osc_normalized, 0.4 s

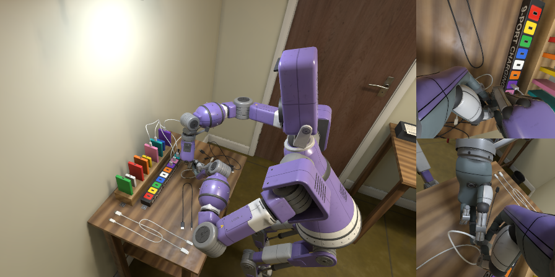R 520 -29 120, 8 -31 -95, -26 91 -32, 3, tips 18 33 108, 18 57 108, 7 45 63, -10 43 56. L 498 -28 124, 74 -66 -13, -2 -21 98, 6, tips 15 -36 125, 25 -55 127, 6 -57 126, -10 -40 66. Base. Camera 178 768 1049, 24 -71 -66, -92 -38 8

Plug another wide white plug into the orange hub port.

[-0.001, -0.001, -0.002, -0.005, -0.003, -0.001, 1.00, 0.002, 0.003, -0.008, -0.003, 0.003, 0.006, 0.000, 0.000, 0.000, 0.000, 0.000, 0.000, 0.000, 0.000, 0.000, -0.003, 0.002, 0.004, 1.00, 0.037, -0.234, -0.136, -0.028, 0.107, -0.067, -0.007, 0.103, -0.060, 0.000, -0.001, -0.015, 0.000, 0.000, 0.000]
